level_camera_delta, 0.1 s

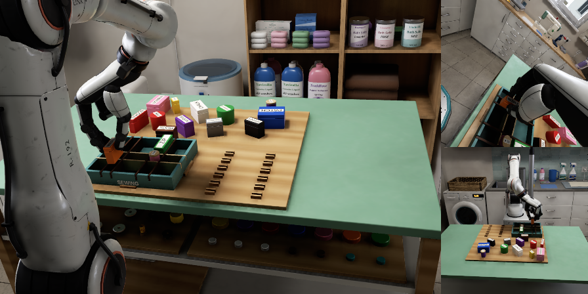R -284 458 911, 1 100 1, -96 0 26, 14, tips 21 48 176, 33 83 178, 9 84 178, -14 60 80, -31 60 72. Base. Camera 559, -4 47 88, 100 8 0

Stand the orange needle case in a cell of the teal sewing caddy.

R491503497500499502487t501514496i499492498m500494498r499502499l501500500 B500500500
